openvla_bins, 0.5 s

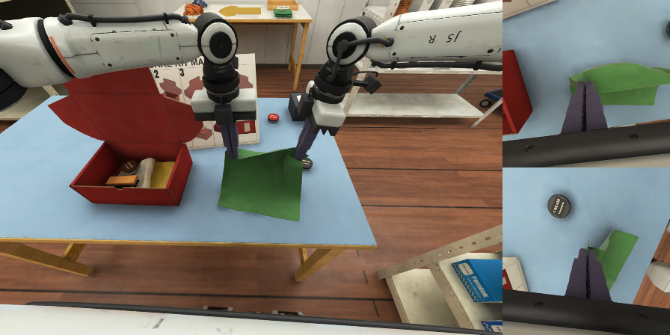R 129 -38 491, -12 63 76, -2 77 -64, 2. L -49 -41 493, 4 64 77, 100 -1 -4, 3. Base. Head 3 50. Camera 491, 0 -64 -77

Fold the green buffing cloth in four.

129 115 160 128 128 128 0 128 115 160 128 128 128 0 128 128 128 128 128
